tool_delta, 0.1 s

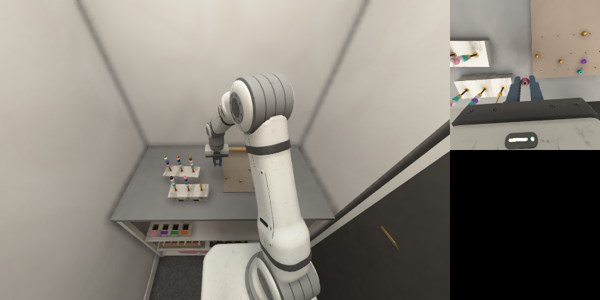R -38 600 526, 0 100 1, 100 0 3, 17. Base. Camera 1617, 0 69 72, 100 0 0

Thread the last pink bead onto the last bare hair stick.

R469466476500500500498 B500500500
